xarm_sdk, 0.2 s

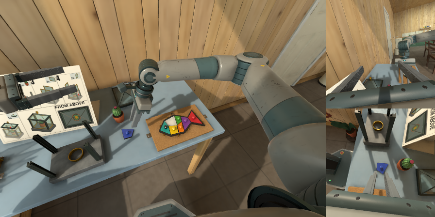R 523 26 88, -4 36 -93, 99 11 -1, 28. L 588 215 312, 46 -88 -14, -89 -46 -1, 128. Camera 131 -17 599, 64 -16 -75, -24 -97 0
right.set_servo_cartesian([522.8, 25.8, 88.3, -179.6, -21.2, 96.0])
right.set_gripper_position(183)
left.set_servo_cartesian([587.6, 215.4, 311.7, -175.2, -82.1, -67.4])
left.set_gripper_position(850)

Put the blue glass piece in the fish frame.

right.set_servo_cartesian([520.7, 61.4, 64.1, -180.1, -21.0, 99.6])
left.set_servo_cartesian([587.5, 215.4, 311.8, -174.6, -82.1, -68.0])
